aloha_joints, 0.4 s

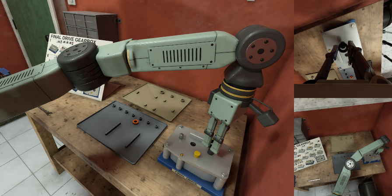R joints 33 108 92 46 75 101 35, 586 -558 127, -1 0 -100, -90 43 1, 28. Torso joints 615. Base. Camera 250 -512 432, 76 37 -54, 46 -89 4
[0.583, 1.885, 1.603, 0.795, 1.316, 1.770, 0.617, 0.23, 0.615, 0.000, 0.000, 0.000]

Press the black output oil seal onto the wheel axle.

[0.580, 1.877, 1.606, 0.797, 1.320, 1.762, 0.617, 0.16, 0.615, 0.000, 0.000, 0.000]
